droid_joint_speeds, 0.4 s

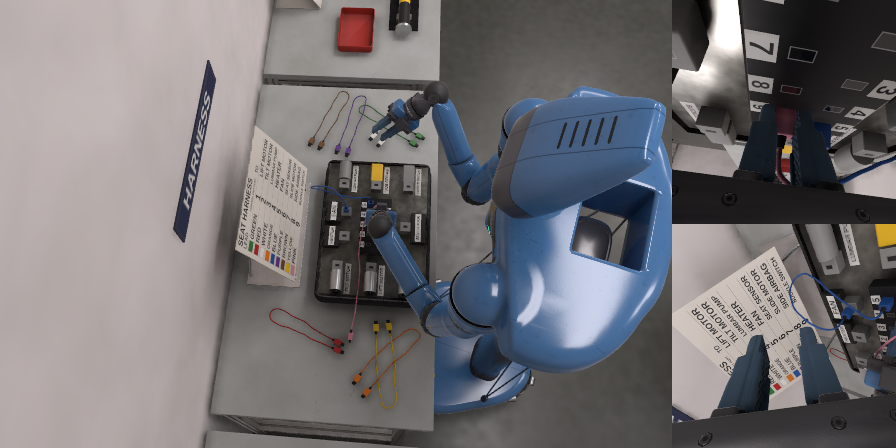R joints 37 7 129 45 -107 -106, 479 -330 352, 63 38 -68, -76 8 -65, 28. L joints -41 6 92 22 -67 -38, 414 -174 134, 16 -59 -79, 97 26 0, 17. Torso joints 845. Base. Camera 182 655 1986, 18 -36 -91, -94 -35 -4

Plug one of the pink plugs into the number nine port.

[0.00, -0.01, 0.03, 0.01, -0.01, 0.00, 0.70, -0.01, -0.01, 0.09, -0.02, -0.07, 0.04, 0.66, 0.001, 0.000, 0.000, 0.000]
